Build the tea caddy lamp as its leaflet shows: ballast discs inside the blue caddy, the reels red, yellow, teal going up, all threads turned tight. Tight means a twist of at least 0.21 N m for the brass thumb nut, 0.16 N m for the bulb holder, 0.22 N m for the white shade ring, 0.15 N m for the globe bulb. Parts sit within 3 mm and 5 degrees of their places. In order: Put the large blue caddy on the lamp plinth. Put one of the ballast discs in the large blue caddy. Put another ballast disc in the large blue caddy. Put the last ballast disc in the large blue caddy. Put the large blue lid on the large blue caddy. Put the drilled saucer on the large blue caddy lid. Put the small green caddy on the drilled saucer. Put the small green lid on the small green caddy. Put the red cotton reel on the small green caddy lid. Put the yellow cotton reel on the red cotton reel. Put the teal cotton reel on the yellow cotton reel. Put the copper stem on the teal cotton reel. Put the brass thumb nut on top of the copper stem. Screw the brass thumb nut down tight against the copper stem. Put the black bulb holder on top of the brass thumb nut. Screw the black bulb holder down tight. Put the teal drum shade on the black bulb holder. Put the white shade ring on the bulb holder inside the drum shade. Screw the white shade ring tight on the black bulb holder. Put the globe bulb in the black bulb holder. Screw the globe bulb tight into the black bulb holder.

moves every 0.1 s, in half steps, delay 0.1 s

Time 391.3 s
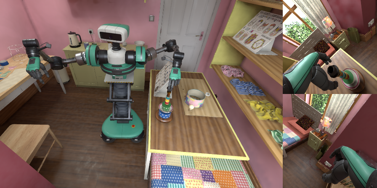C540 R348625429517599501511499401039t515510625i515583626m506544574r490540566l479539559e324638509 L557646449500600499524501597066t515494624i523413625m506413625r490459566l478461559e571610555

L528464514500486500500
L557486528500472500500
L581518540500460500500
L594546546500456500500
L597560547500458500500
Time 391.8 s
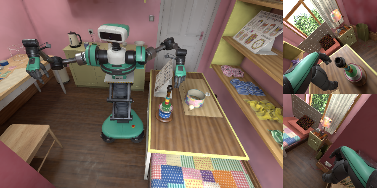C540 R348625429517599501511499401039t515510625i515583626m506544574r490540566l479539559e324638509 L569644455500600499503501600066t515494624i523413625m506413625r490459566l478461559e567608561

L599568546502460499500
L600568545501464497500
L601566547501468497500
L604562548499472498500
L606558547500476500500
